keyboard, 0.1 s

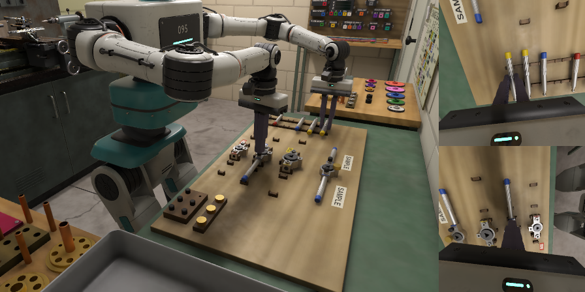R 115 412 815, 0 100 0, -75 0 66, 0. L 380 441 1053, 0 100 0, -90 0 44, 15. Base. Camera 483, 0 45 90, 100 0 0

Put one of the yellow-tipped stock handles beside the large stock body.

R> a3 r6 s3 z23 L> a2 r9 s2 e3 x7
